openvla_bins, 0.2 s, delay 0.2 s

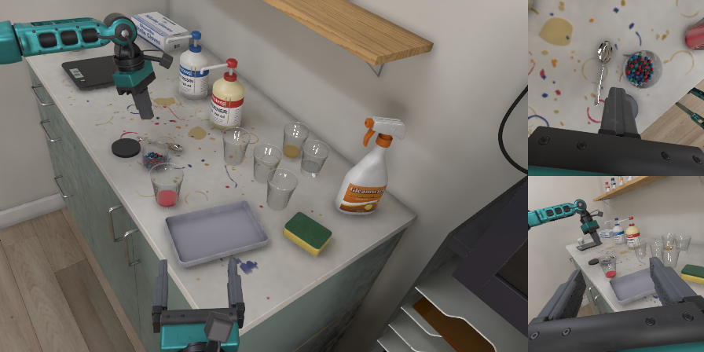R -96 139 580, -13 -67 73, 98 3 20, 88. L -294 -156 997, 10 79 60, -27 60 -75, 0. Camera 689, 16 -74 -65

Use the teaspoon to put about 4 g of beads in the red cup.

128 128 128 128 128 128 239 129 132 137 122 140 115 43
